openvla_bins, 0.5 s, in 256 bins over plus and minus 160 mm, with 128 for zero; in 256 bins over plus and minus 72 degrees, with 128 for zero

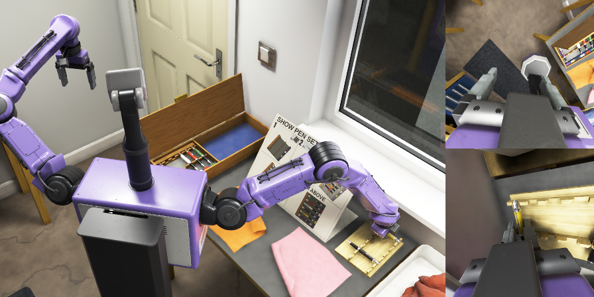R 569 289 1584, 34 46 82, -66 73 -14, 20. L -501 -227 1586, 0 75 66, 98 12 -14, 94. Base. Camera 1309, 0 -75 -66

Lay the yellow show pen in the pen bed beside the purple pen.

129 130 131 128 128 128 54 128 128 128 128 128 128 255 128 128 128
